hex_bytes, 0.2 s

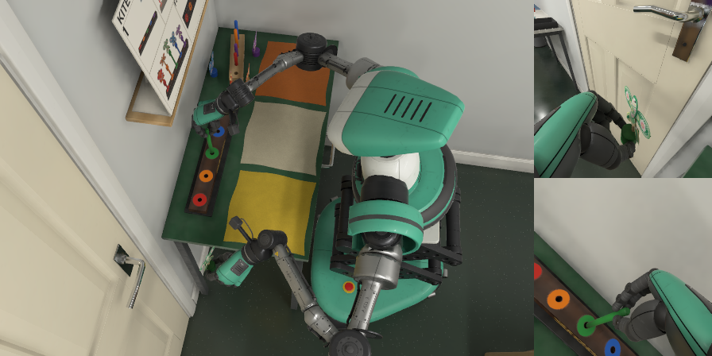R -213 1375 844, -5 100 4, -100 -5 -2, 3, tips 14 36 124, 24 53 125, 7 56 126, -10 43 56, -22 41 51. L -181 1410 430, -54 78 30, 49 1 87, 11, tips 15 -29 124, 15 -65 125, 6 -45 62, -10 -43 56, -22 -42 51. Base. Camera 2293, -2 89 45, 100 2 0

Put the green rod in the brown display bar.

8147FB7F8800800800FFF7FF7EE8028078198098008008008027FD8127FB80080D800800800800800800FFF800800800800800800800800800800800800800800800800800800
